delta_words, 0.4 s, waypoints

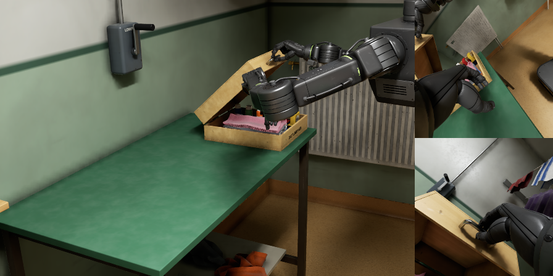R 245 388 2002, -76 55 34, -48 -83 27, 5, tips 13 30 105, 20 47 105, 5 49 105, -9 34 54, -18 33 49. L 194 564 1716, 0 100 0, -49 0 -87, 35, tips 12 -16 104, 20 -63 105, 5 -63 105, -8 -34 56, -18 -32 50. Base. Camera 1532, -1 33 94, 100 4 0

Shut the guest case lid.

R right 8 down 8 near 4 tipaway 0 close 2t500502500i500500500m500500500r500500500l501500499 L right 0 tipaway 0 open 1t500500500i500501500m500500500r500500500l500500500 B500500500
